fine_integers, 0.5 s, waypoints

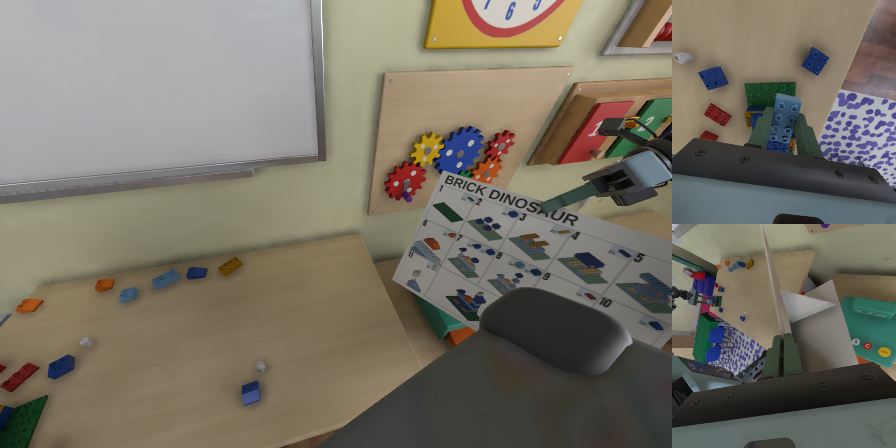R 288 -553 321, 43 59 -68, 32 -81 -49, 3. L 492 456 93, 0 -1 -100, -96 28 0, 30. Base. Camera 176 -40 568, 67 -36 -65, -47 -88 0
28844,-55313,32071,-24266,-2418,-7064,275,49188,45553,9278,18739,-25113,46,3047,0,0,0

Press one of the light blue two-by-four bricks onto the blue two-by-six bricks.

28814,-55339,32047,-24224,-2377,-7011,0,52050,54382,8830,21563,-22808,-43,12,-2,-1,0
